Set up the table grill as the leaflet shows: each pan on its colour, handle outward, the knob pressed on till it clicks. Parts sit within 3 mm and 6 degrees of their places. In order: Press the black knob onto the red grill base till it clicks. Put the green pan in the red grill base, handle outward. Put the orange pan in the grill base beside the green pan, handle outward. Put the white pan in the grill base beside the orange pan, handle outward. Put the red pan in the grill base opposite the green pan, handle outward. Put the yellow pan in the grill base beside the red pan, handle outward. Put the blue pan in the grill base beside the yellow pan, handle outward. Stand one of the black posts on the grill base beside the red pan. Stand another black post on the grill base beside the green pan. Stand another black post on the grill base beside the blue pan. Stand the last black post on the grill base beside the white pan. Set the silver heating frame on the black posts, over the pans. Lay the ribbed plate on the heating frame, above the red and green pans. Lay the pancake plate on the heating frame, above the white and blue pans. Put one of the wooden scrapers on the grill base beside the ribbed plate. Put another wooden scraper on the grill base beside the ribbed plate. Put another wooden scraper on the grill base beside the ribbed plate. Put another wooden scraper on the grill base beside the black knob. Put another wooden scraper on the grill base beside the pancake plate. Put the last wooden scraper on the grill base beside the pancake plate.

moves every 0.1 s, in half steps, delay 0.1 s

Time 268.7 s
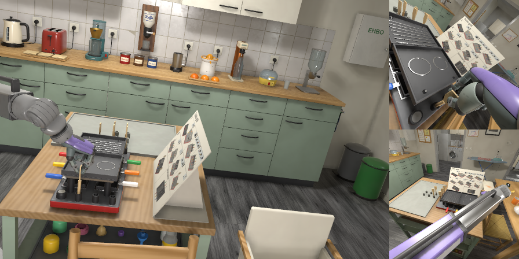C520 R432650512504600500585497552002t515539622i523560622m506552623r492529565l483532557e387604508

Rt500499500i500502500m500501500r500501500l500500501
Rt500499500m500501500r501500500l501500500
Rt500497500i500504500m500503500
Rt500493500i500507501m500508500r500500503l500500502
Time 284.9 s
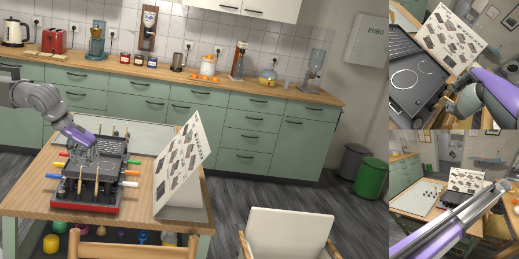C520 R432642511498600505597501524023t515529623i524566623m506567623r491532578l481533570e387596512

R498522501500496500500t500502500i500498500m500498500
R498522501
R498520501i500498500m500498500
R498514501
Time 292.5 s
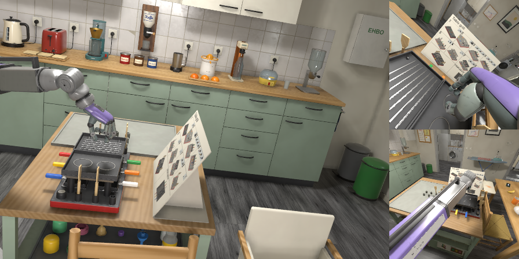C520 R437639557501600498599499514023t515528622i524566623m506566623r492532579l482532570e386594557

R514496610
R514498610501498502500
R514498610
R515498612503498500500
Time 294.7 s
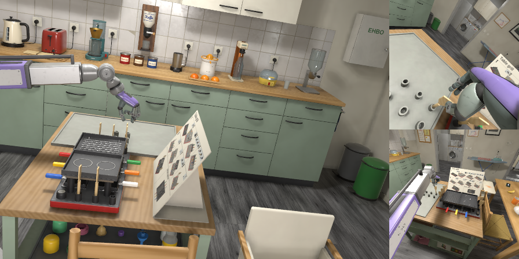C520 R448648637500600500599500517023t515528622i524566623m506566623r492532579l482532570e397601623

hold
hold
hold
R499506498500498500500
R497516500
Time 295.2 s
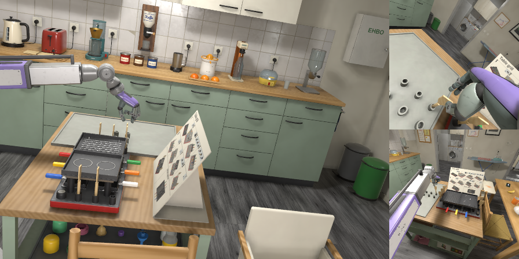C520 R448648637500600500599500517023t515528622i524566623m506566623r492532579l482532570e397601623

R497520500
R497520500t500502500i500498500m500498500
R499522498t501504499i500496499m500498499r500499499
R499520498t501508498i499494499m500496499r500499496l501500497
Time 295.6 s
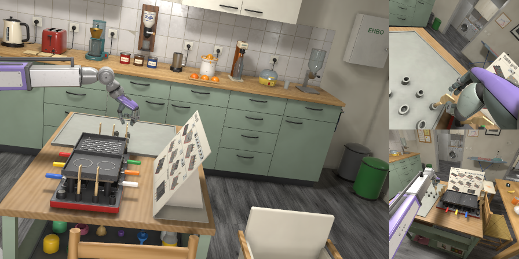C520 R448652637500600500598500517022t515528622i524566623m506566623r492532579l482532570e397604623

R499514498499500498500t500501500i500499500m500499500r500500499l500501500
R499508498i500502501l500500501
hold
hold
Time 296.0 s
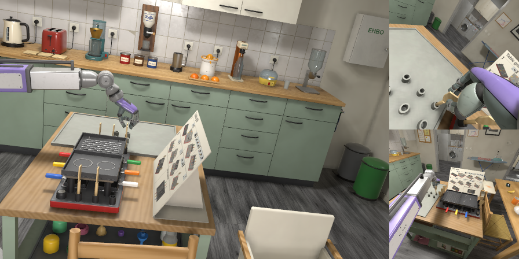C520 R448655637500600500598500517016t515532621i524563623m506564623r492532578l482532569e397608623

Rt500501500i500497499m500498500
Rt500505500i500494499m500495500
Ri500495499
Rt500504500i500498500m500495500
Rt500504500i500498500m500495500
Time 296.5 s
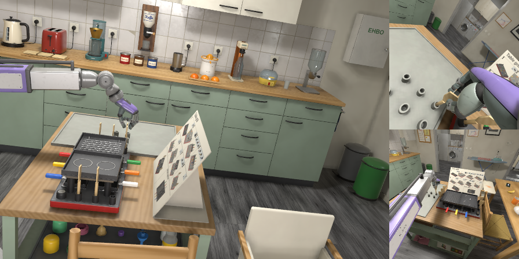C520 R448656637500600499598500517010t515535622i524559622m506560623r492532578l482532570e397608623

Ri500496499m500495500
Rt500504500m500495500
Rt500504500i500496499m500496500
Rt500499500i500496499m500499500
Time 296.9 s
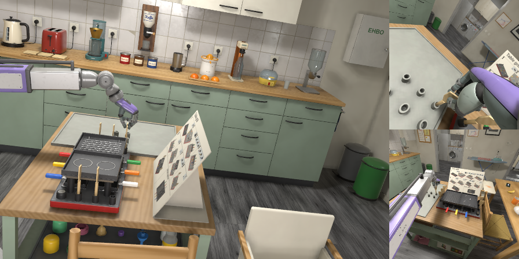C520 R448655637500600499598500517002t515538622i524556621m506555623r492532578l482532570e397608623

Rt500504499i499499500m500498499r500499499l501500500
Rt501509496i499498499m500496497r500499496l501500497
Rt501510496i499499500l502499496
Rt501510497i499496499m500495498r500499496
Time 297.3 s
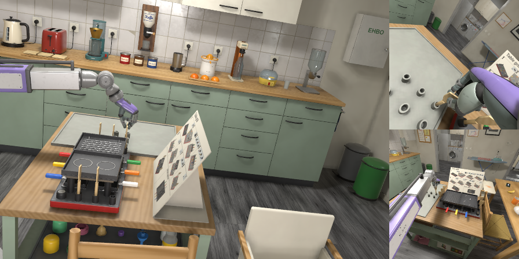C520 R448655637500600499598500517001t515538622i523555621m506553623r492531577l482532570e397608623

Rt500508497r500499496l502499496
Rr500499496l501499496
Rr500499496
Rt501509497r500499496l501500497
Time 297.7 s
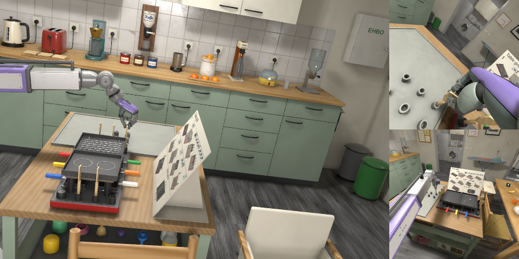C520 R448656637500600499598500517000t515539622i523555621m506553623r492530573l483530564e397608623

R499494498i500497499r500499496l501500497
R499478498
R497458497r500499496l500500498
R497444497
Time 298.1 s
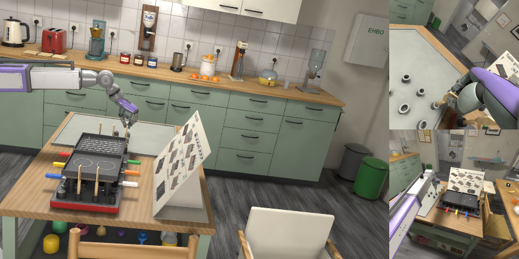C520 R448654637500600499598500517000t515539622i524555621m506553623r492529569l483530560e397606623

R503434495
R516426478r500500497l501501499
R530422458
R544432438
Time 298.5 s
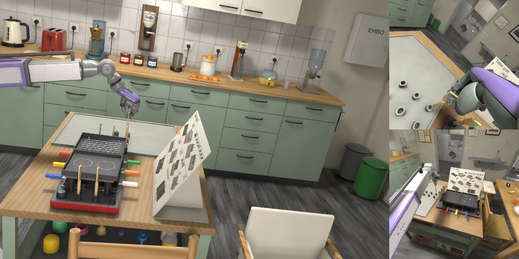C520 R449641635500600499598500517000t515539622i524555621m506553623r492528566l483530559e398595622

R553448424
R558464412500502500500
R559474406
R553484403500502500500
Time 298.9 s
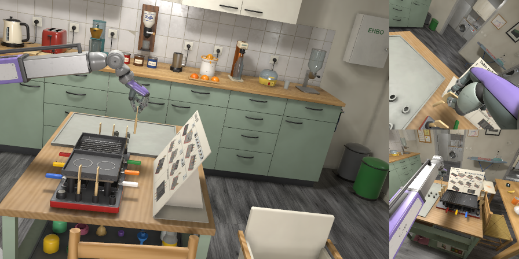C520 R461629620500600500599500517000t515539622i524555621m506553623r492529565l483531558e410585609

R549490401500502500500
R544492395
R538494395500502497500
R530496391500504497500
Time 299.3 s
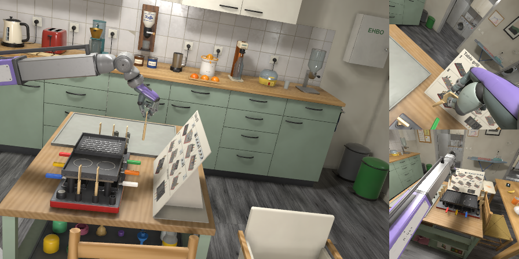C520 R472627599499600500599501516000t515539622i524555621m506553623r492529565l483531558e421582591

R523498390
R515498389500502500500
R507498390500502500500
R499498389
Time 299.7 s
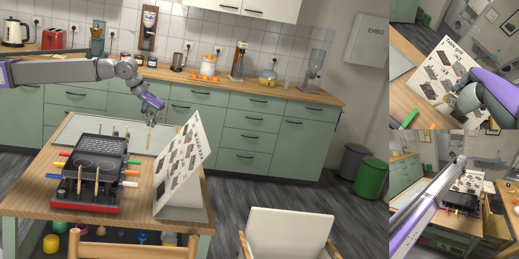C520 R478627575500600500599500514000t515539622i524555621m506553623r492529565l483531558e427582571

R489498387499502498500
R480498390
R473498390500504500500
R466500394
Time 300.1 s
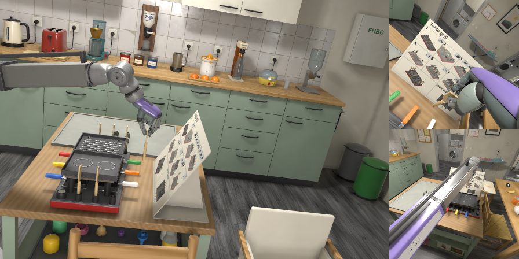C520 R477627552500600500599500513000t515539622i524555621m506553623r492529565l483531558e426582550

R459504398
R450508400498502501500
R447514403
R448528413500502500500
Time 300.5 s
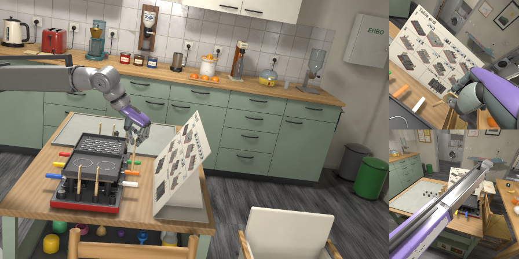C520 R468628529500600500599500511000t515539622i524555621m506553623r492529565l483531558e419583531

R452542427500502500500
R467546457
R484540482
R495524497i499498499m499494497r499501498
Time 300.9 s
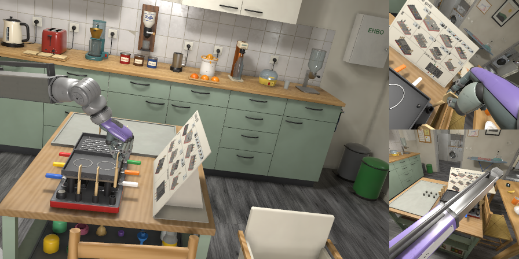C520 R459636514500600501599500510000t515539622i524555621m506553623r492529565l483531558e410591518

hold
hold
hold
hold
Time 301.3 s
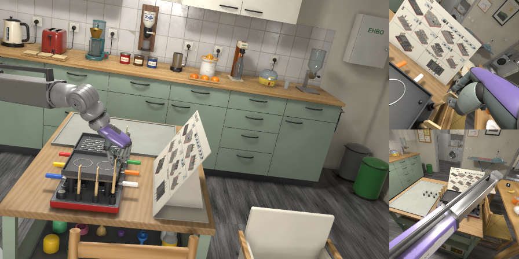C520 R459639513500600500599500510000t515539622i523555621m506553623r492529565l483531557e410593518

hold
R498498504
hold
hold
hold
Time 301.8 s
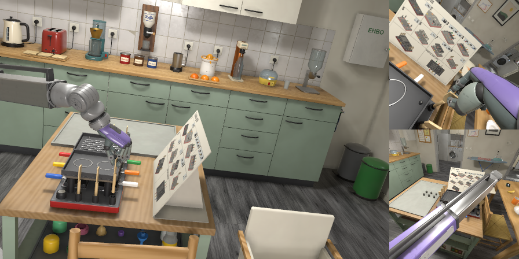C520 R459639514500600500599500510000t515539622i523555621m506553623r492529565l483531557e410593518

R500500500500492500500
R501504502500482500500
R500510503
R498516501
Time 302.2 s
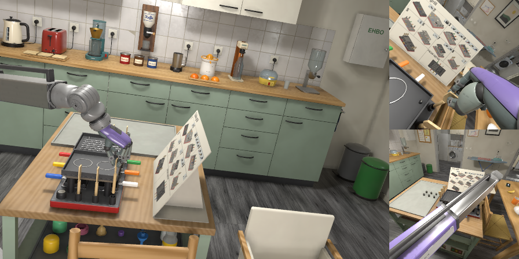C520 R459640514500600500599500516000t515539622i523555621m506553623r492529565l483531557e411594517

R498520501
R498520501
R498520501
R498522501
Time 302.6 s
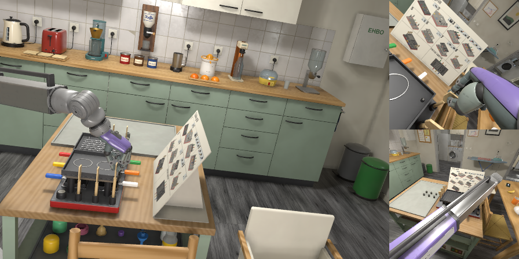C520 R459644514499600500598500518000t515539622i523555621m506553623r492529565l483531557e411598517

R499520498
R499516498
R500508500500498500500
R498504501
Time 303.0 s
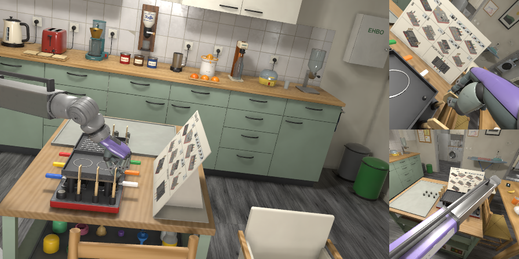C520 R459649514500600500598500518000t515539622i523555621m506553623r492529565l483531557e411602516

hold
hold
hold
hold
R498496501t500507497i500499499m500497498r500500499l500500501
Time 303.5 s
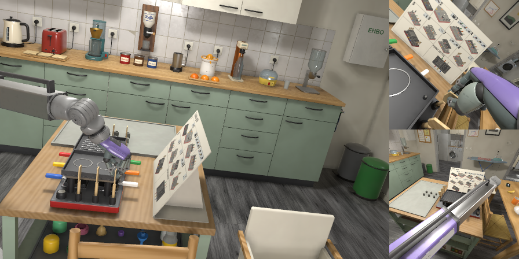C520 R459650514499600500598500519000t515539622i523555621m506553623r492529565l483531557e411602516

Rt500502499m500499500l500500501
Rt500499500i500499500m500501500r499500500l501500500
Ri499500500r499500500l501500500
Rt500499500i500501500r500500499
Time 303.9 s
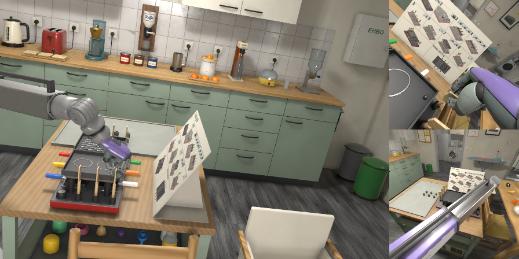C520 R459649514499600500598501519002t515538622i524556621m506554623r492529565l483531557e411602516

Rt500499500m500501500r500500499
Rt500497500i500503501m500503500
Rt500494500i500506501m500509500r500500503l500500503
Rt500493500i500508501m500510500r500501505l500500505
